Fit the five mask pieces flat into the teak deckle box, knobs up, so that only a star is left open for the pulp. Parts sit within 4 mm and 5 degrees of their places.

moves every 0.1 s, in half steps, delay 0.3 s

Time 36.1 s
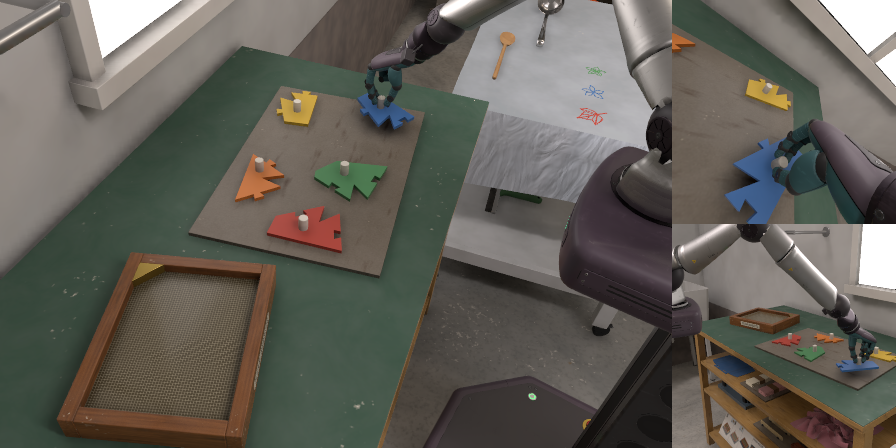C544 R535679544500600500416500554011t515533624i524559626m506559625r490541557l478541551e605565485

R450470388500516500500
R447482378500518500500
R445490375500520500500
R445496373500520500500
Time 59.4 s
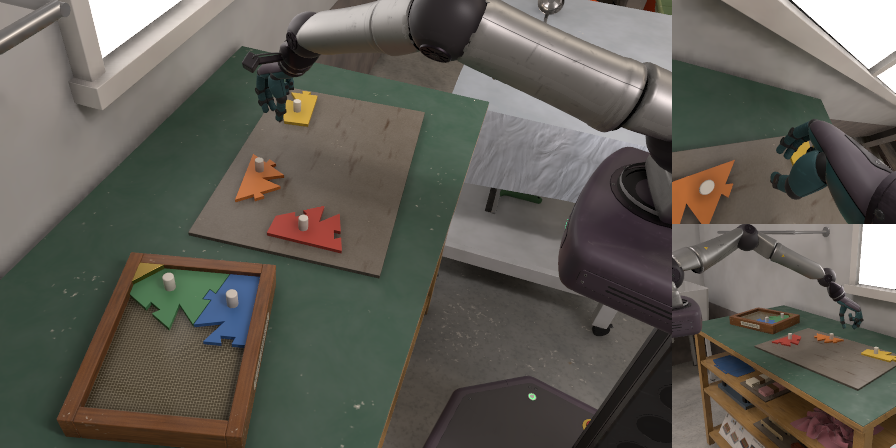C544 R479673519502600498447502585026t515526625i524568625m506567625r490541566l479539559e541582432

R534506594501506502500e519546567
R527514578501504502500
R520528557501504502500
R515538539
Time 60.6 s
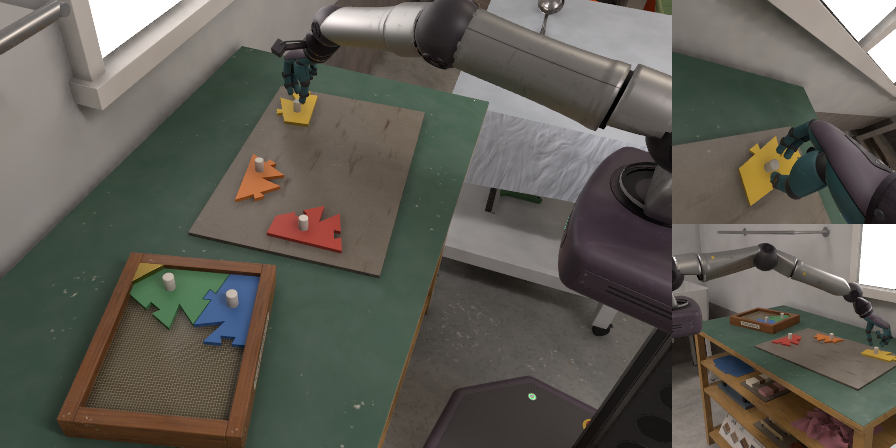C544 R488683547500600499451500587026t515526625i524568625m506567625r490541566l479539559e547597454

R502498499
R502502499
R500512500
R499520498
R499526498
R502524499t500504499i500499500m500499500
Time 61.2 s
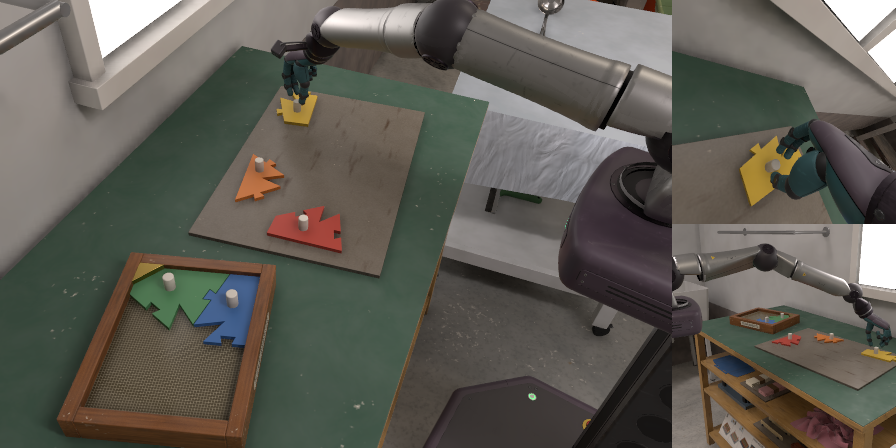C544 R488683547500600500451500587026t515526625i524568625m506567625r490541566l479539559e547598454

R504520499t500508498i500497499m500497499r500500498l500501498
R502512499t500503499i500499500m500499500r500499500l500501500
Rt500505499i500498500m500498500r500500499l500501499
Rt500496501i500500501m500501501r500500501l500500501
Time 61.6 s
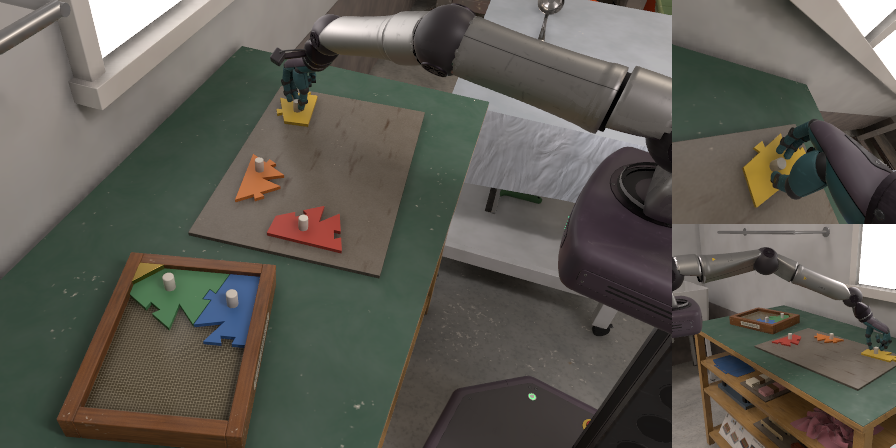C544 R487688547500600500451500587022t515529624i524567625m506566625r490541565l479539559e547602455

hold
Rt500501501i500495500m500496500
Ri500494500m500495500l501500501
Rt500505500i500494500m500495500
Rt500505500i500494500m500495500
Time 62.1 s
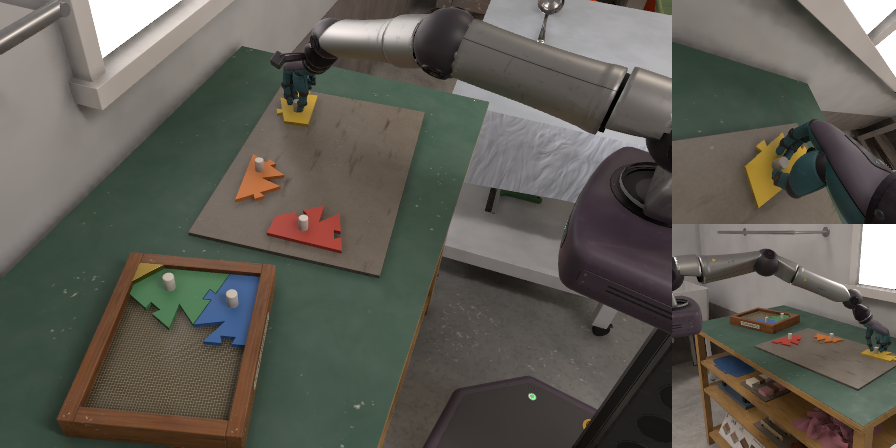C544 R487689547500600500451500587022t515529624i524566626m506566625r490540566l478539559e547602455

Rt499500500i500494500m500495500
Rt500502499i500498499m500499499
Rt500507497i499498498m500498498r500500499l500500499
Rt501512496i499498498m500498498r500500497l500500497
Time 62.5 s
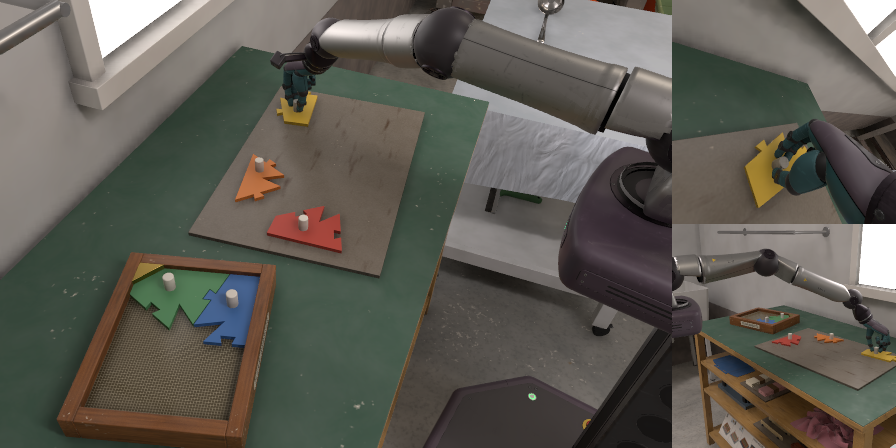C544 R487689547500600500451500587012t515532625i524559626m507561626r490540566l479539560e547602455

Rt501510498i499497499
Rt501508498i499496499m499496499r500500497l501500497
Rt501506499r500500497l501501498
Rt500504499i499497499m500497499l501501498
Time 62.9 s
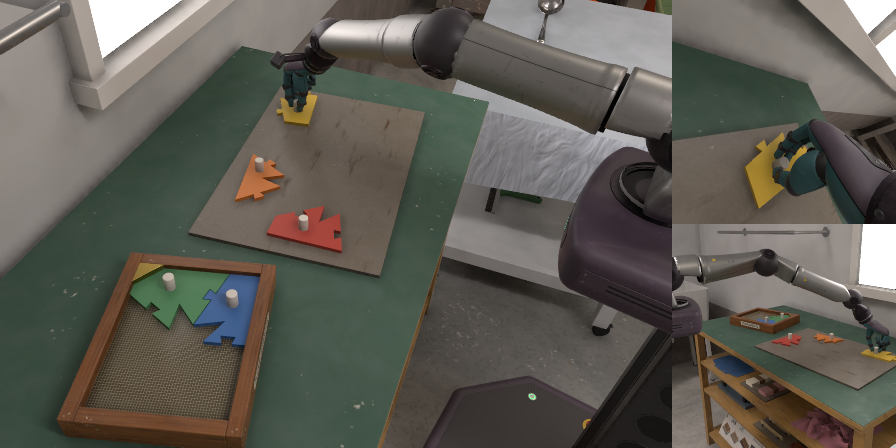C544 R487689547500600500451500587011t515534624i524559625m507561625r490540564l479539558e547602455

Rr500500497l500500498
Rt501505499r500501498l500500498
Ri500497499r500501498l500501498
hold
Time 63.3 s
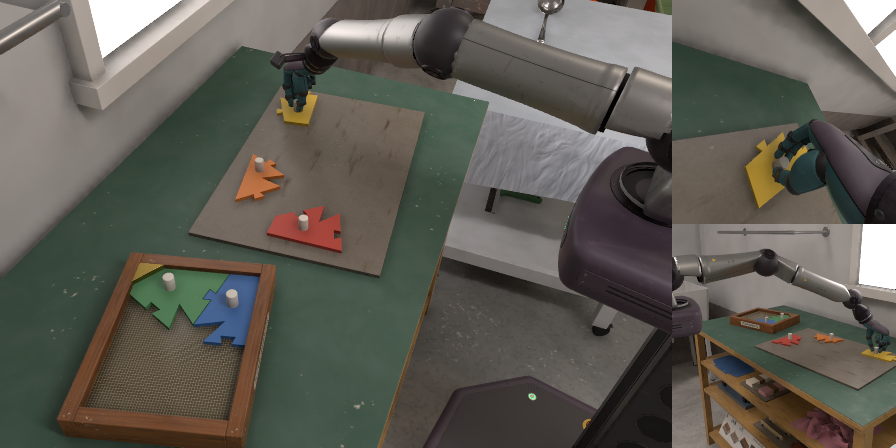C544 R487689547500600500451500587011t515533624i523559625m507560625r490540560l479540554e547602455

hold
R501498497
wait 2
R504486499
R503472497
R503450495
R501434489
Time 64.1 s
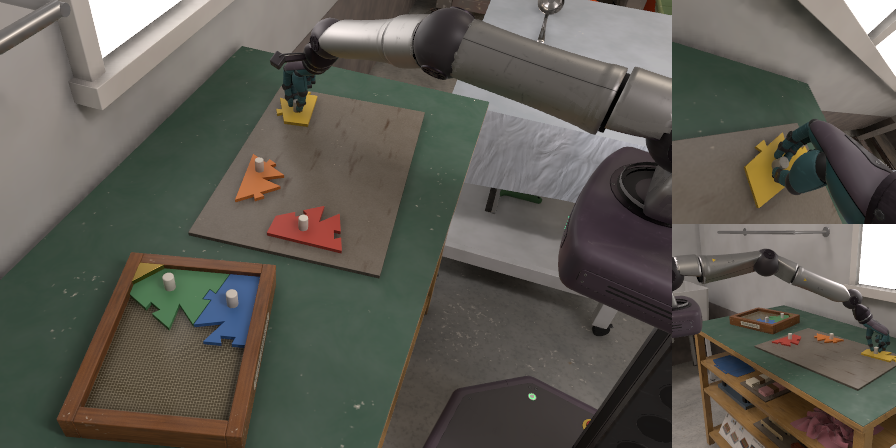C544 R487689547500600500451500587011t515533624i524558625m507560625r490541559l479541553e547602455

R498422473502500499500t500506498r500501500
R496422453t500507497m499496498r500501499
R493432427t500508497i499497499
R493446406i499496499r499501498l500500499
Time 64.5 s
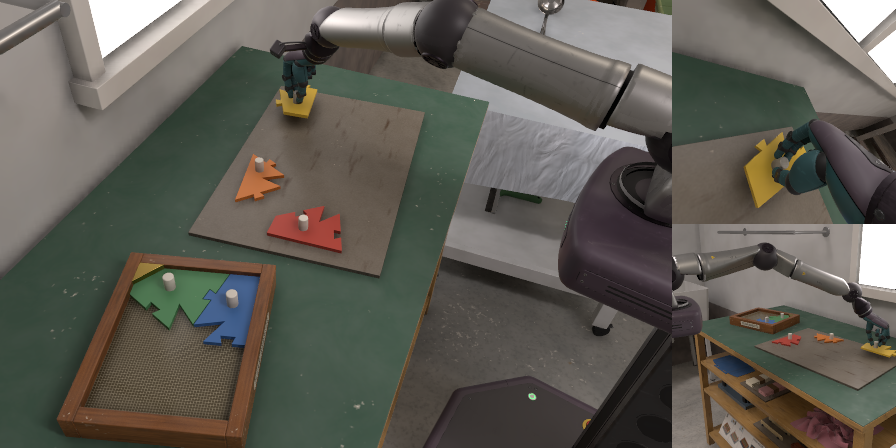C544 R487679545500600500451500587011t515533624i524558625m507560625r490541559l479541553e546594452

R491464385500498500500e479438402
R488478371l500501499
R486488364r500501499
R485494362
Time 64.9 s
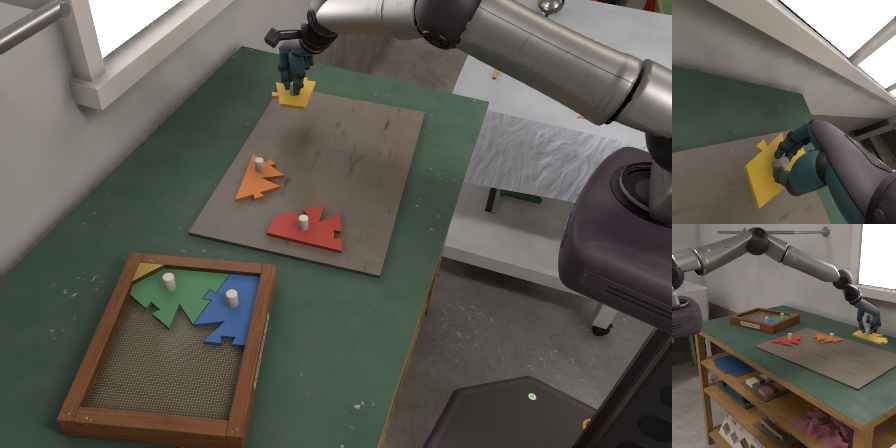C544 R485670531500600501451499587010t515534624i524558625m506560625r490542557l478541552e543581439

R487496361499498498500
R487498361
R487498361
R487500361500498500500
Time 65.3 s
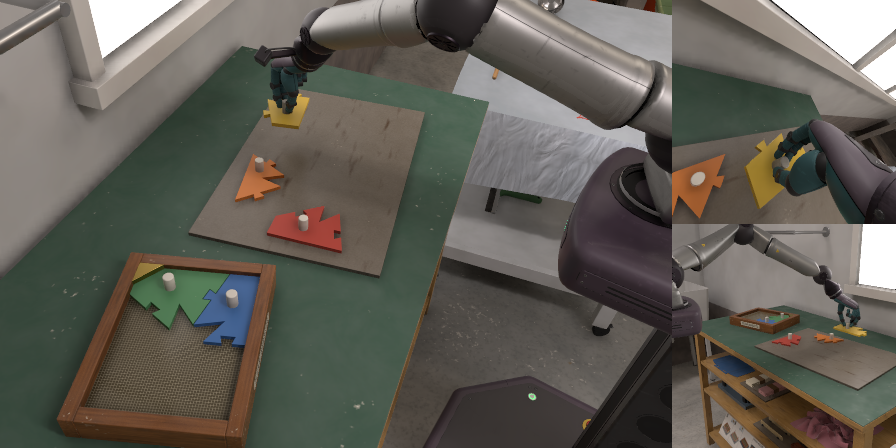C544 R482669508500600501451499587010t515534624i524558625m506560625r490543556l478542551e541574420

R486498364500498500500e509500384
R485498362e513508383
R486498364500498500500e517514383
R487498361e524518383
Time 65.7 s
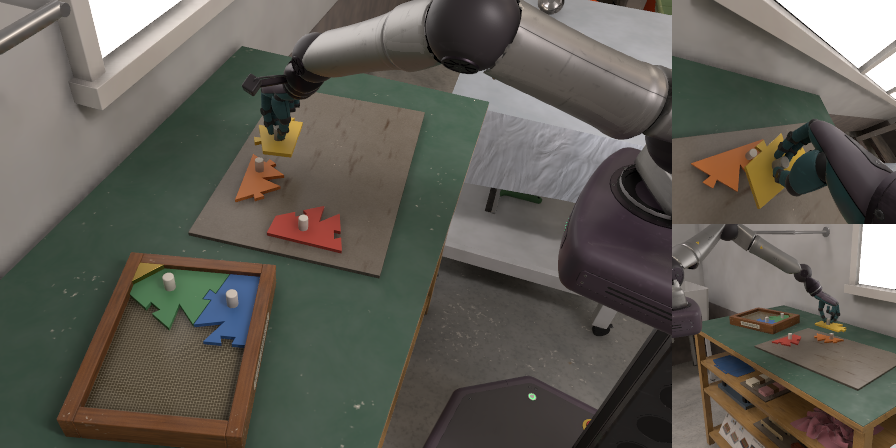C544 R480669488500600501450499586010t515534624i524558625m506560625r490543556l478542551e541572406

R488498363500498500500e529520388
R487500361e532526391
R485498362500498500500e536530396
R485498362e542532401
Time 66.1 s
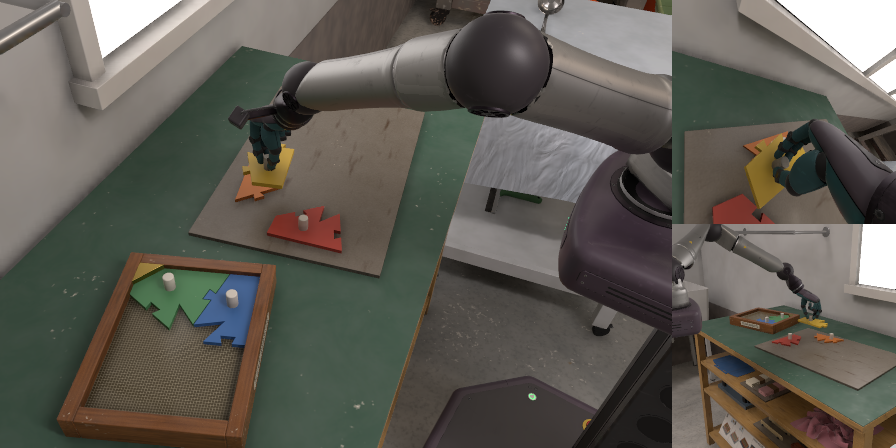C544 R477669462500600501449499586010t515534624i524558625m506560625r490543556l478542551e546574381

R488498363499498498500e544536406
R488498363e546536414
R488498363500498500500e546538420
R485498362e548538426
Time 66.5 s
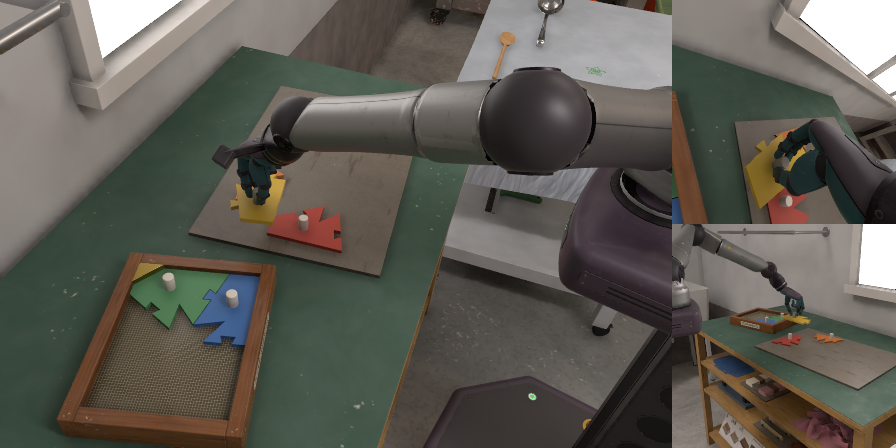C544 R474669438500600501448499585010t515534624i524558625m506560625r490543556l478542551e552578364

R485498362500496500500e545536435
R485498362e544538442
R487498361
R487498361500498500500
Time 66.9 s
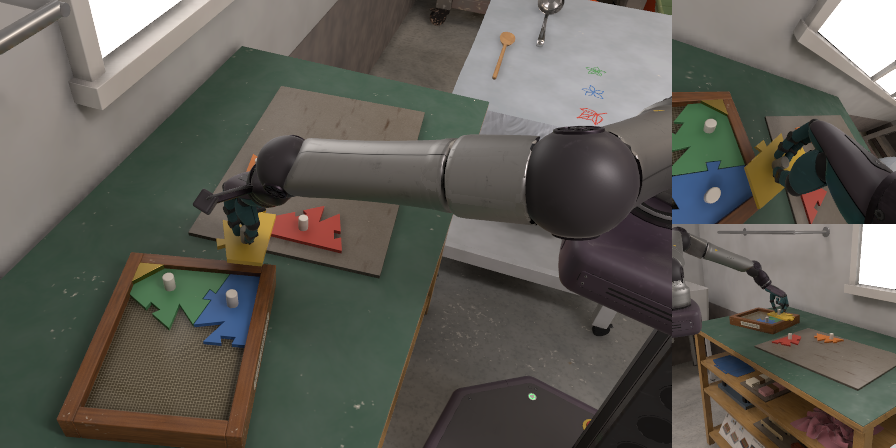C544 R471669415500600501447499585010t515534624i524558625m506560625r490543556l478542551e560584351

R487498361
R486498364
R488498371500498500500
R490498383e514532483
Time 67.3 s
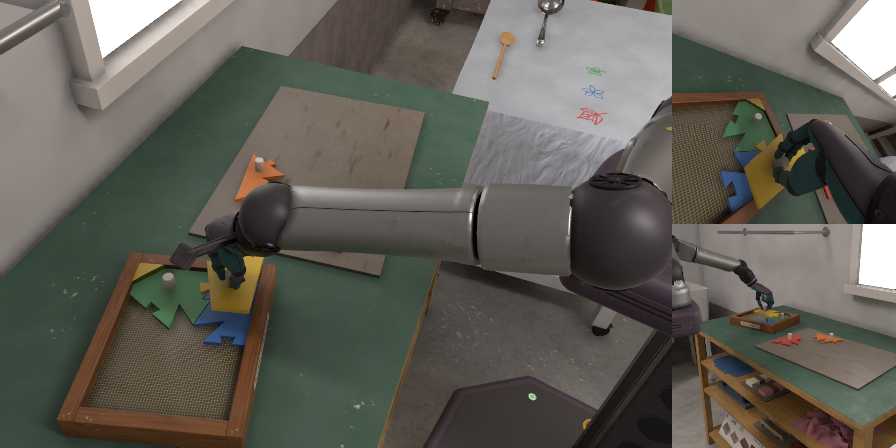C544 R469669392500600501446499584010t515534624i524558625m506560625r490543556l478542551e567590343

R491502400e509532489
R493510418498498501500e502532493
R496518440
R497524459
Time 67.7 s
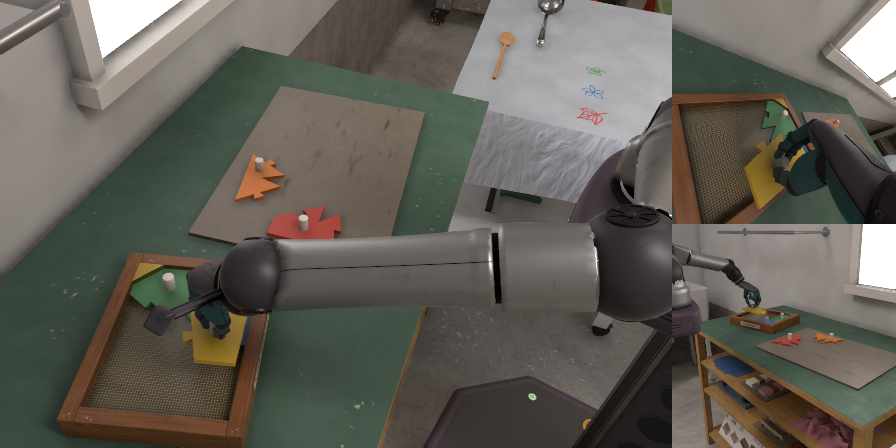C544 R466669371500600501445499584010t515534624i524558625m506560625r490543556l478542551e570595340

R498526475
R500524485
R503518495
R502510499
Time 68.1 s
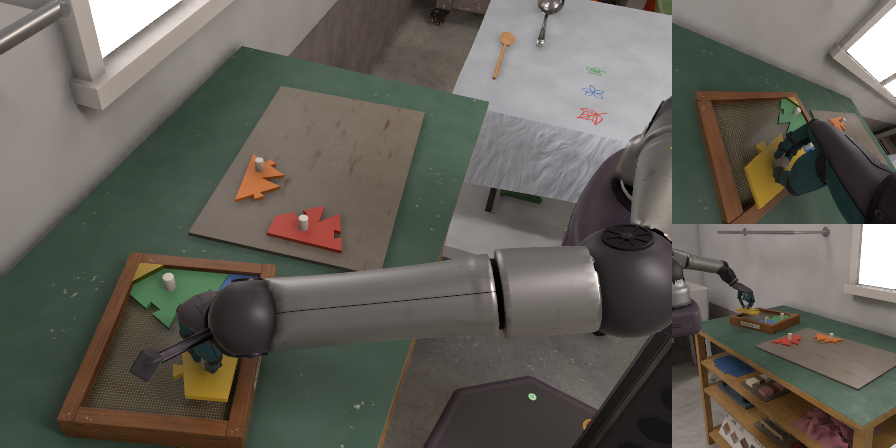C544 R465673363500600501445499583010t515534624i524558625m506560625r490543556l478542551e570600340

hold
R503500501
hold
hold
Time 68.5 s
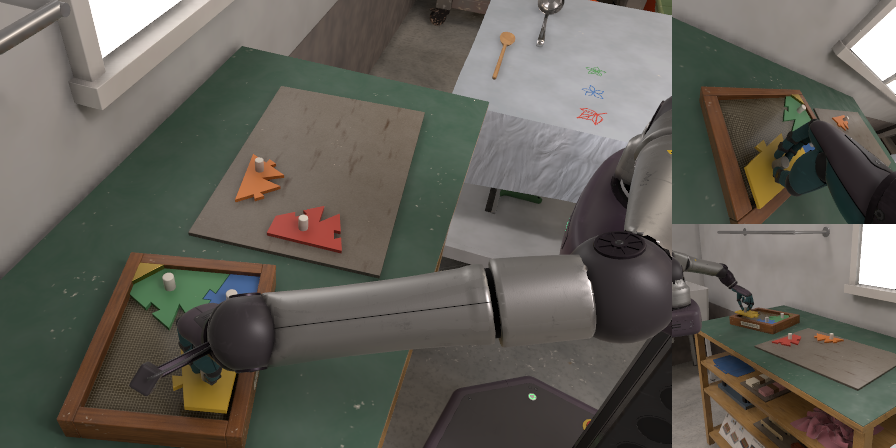C544 R465675362500600500445500583010t515534624i524558625m506560625r490543556l478542551e569601340

Rt501506499i499495498m500495498
hold
hold
hold
R503498503502500499500t501508498i499497499
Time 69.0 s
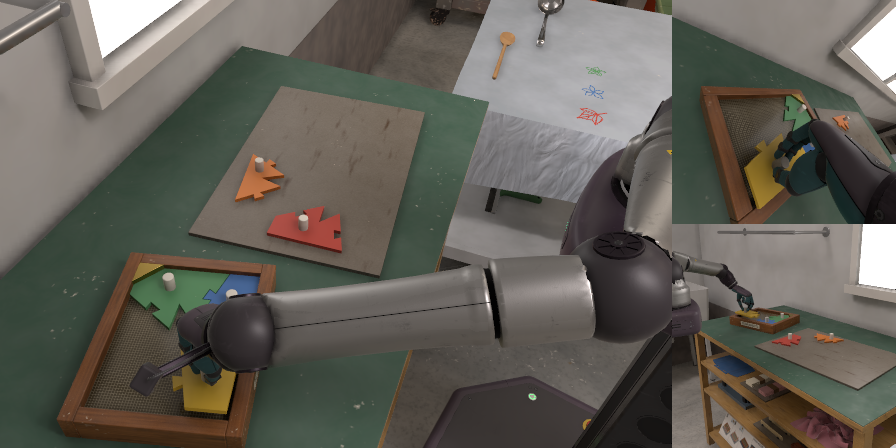C544 R465676362500600500445500583010t515533624i524557625m506560625r490543556l478542551e569601340

R501502502505502496500
R499506503508502493500
R498510501510504493500
R501510502511504494500
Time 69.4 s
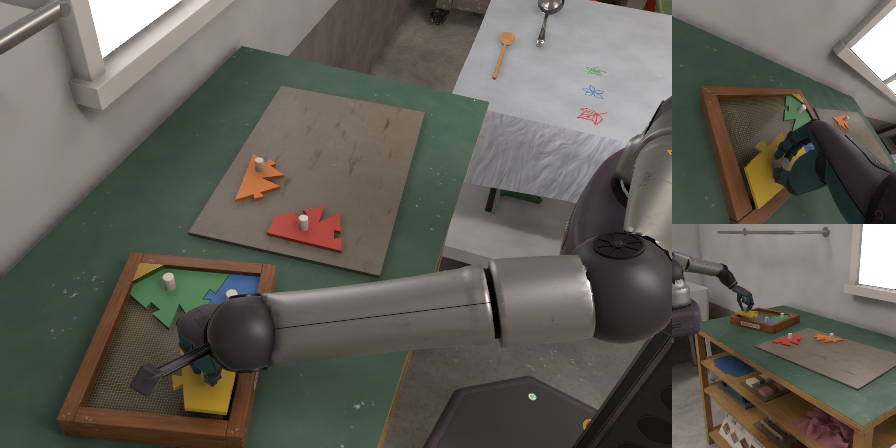C544 R465676362501600501445499583010t515533624i523558625m506560625r490543556l478542551e569602340

R502510499507502496500
R503510501
R504510499
R507508496
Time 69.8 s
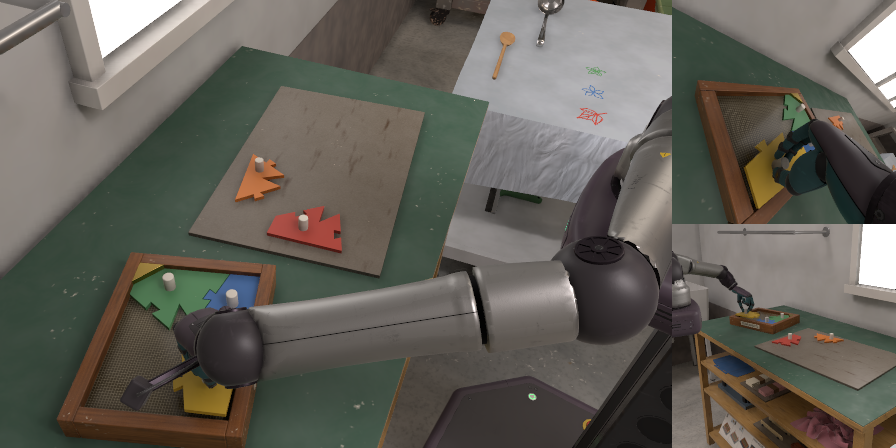C544 R465678362504600507447497584010t515533624i523558625m506560625r490543556l478542551e566605342

R508508493
R507508496
R504510499
R503510501
